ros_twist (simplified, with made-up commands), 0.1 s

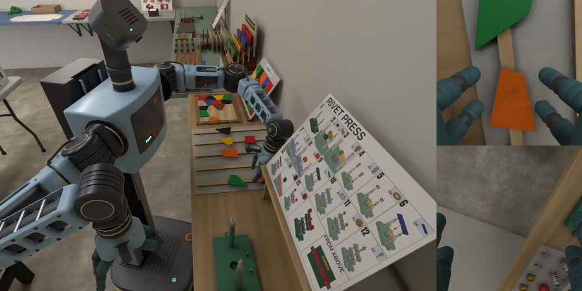R 250 -403 228, -1 0 -100, 73 68 0, 112, tips 19 -66 131, 19 66 131, -19 66 131, -19 -66 131. L 476 101 42, -23 -5 -97, -21 98 0, 52, tips 18 35 131, 19 -34 131, -19 -34 131, -19 34 131. Base. Camera 486 -607 747, -18 75 -63, 97 23 0

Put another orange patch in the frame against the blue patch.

right_twist: {linear: {x: 0.000, y: 0.000, z: 0.000}, angular: {x: 0.00, y: 0.00, z: 0.00}}
right_gripper: {position: 0.112}
right_thumb: {thumb_x: 0.000, thumb_y: 0.000, thumb_z: 0.000}
right_index: {index_x: 0.000, index_y: 0.000, index_z: 0.000}
right_middle: {middle_x: 0.000, middle_y: 0.000, middle_z: 0.000}
right_ring: {ring_x: 0.000, ring_y: 0.000, ring_z: 0.000}
left_twist: {linear: {x: 0.007, y: 0.009, z: -0.027}, angular: {x: 0.00, y: 0.00, z: 0.00}}
left_gripper: {position: 0.046}
left_thumb: {thumb_x: 0.000, thumb_y: -0.021, thumb_z: -0.005}
left_index: {index_x: 0.000, index_y: 0.028, index_z: -0.005}
left_middle: {middle_x: 0.000, middle_y: 0.031, middle_z: -0.005}
left_ring: {ring_x: 0.000, ring_y: -0.030, ring_z: -0.005}
cmd_vel: {linear: {x: 0.000, y: 0.000}, angular: {z: 0.00}}
